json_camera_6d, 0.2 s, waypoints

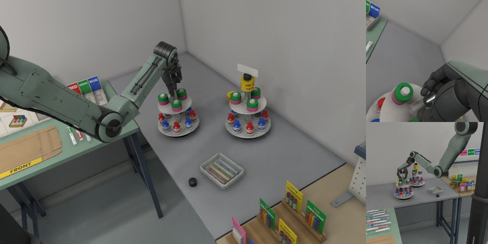R -48 -141 1281, 15 77 62, 1 -62 78, 25, tips 19 34 149, 31 78 149, 8 79 150, -13 49 79. Base. Camera 893, -14 -77 -62
{"arm": {"position": [-0.048, -0.141, 1.281], "rotation": [-0.989, 0.111, 0.095, 0.005, -0.622, 0.783], "gripper": 0.025, "thumb": [0.019, 0.034, 0.149], "index": [0.031, 0.078, 0.149], "middle": [0.008, 0.079, 0.150], "ring": [-0.013, 0.049, 0.079]}, "base": [0.000, 0.000, 0.000]}

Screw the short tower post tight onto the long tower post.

{"arm": {"position": [-0.047, -0.142, 1.281], "rotation": [-0.941, 0.295, -0.165, -0.310, -0.559, 0.769], "gripper": 0.025, "thumb": [0.019, 0.034, 0.149], "index": [0.031, 0.079, 0.149], "middle": [0.008, 0.079, 0.150], "ring": [-0.013, 0.049, 0.080]}, "base": [0.000, 0.000, 0.000]}
